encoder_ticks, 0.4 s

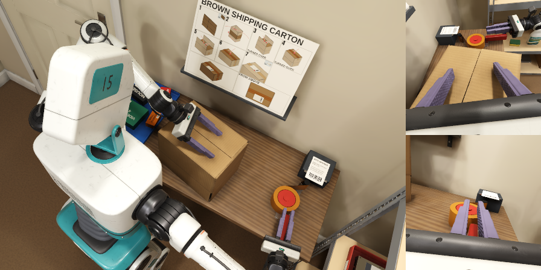R joints -4 86 -59 83 65 65 -170, 435 -505 97, 95 32 -2, 32 -94 6, 18. L joints 111 19 -111 118 -125 27 58, 406 -149 251, 28 -74 -60, -94 -35 -1, 90. Torso joints 384. Base. Camera -166 -428 1293, 46 27 -84, 62 -78 9
2007,3024,1373,2988,2788,2788,110,18,3312,2266,788,3396,628,2351,2713,90,384,0,0,2048

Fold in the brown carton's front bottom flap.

2000,3015,1370,2990,2833,2765,122,18,3312,2261,780,3392,635,2352,2709,90,384,0,0,2048
